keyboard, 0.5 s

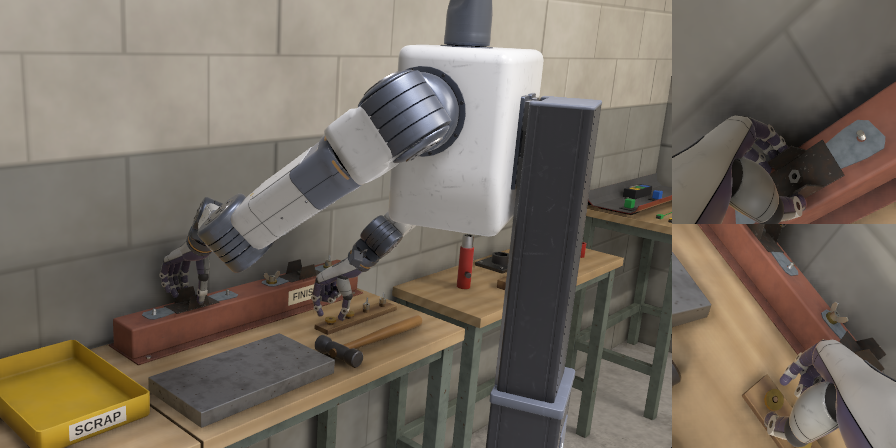R 17 629 1554, 0 100 0, -92 0 39, 22, tips 15 21 124, 15 73 126, 6 44 75, -10 40 66, -22 39 60. L -289 572 1489, 0 100 1, 70 1 -71, 48, tips 15 -14 124, 21 -78 125, 4 -78 126, -13 -68 121, -27 -72 109. Base. Camera 669, 1 26 97, 100 -5 0

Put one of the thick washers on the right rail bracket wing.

R> f8 x11 thumb 0 6 0 index 0 -8 0 L> r53 z17 thumb 0 8 0 index 0 -9 0 middle 0 -8 0 ring 0 -17 0 little 0 -17 0
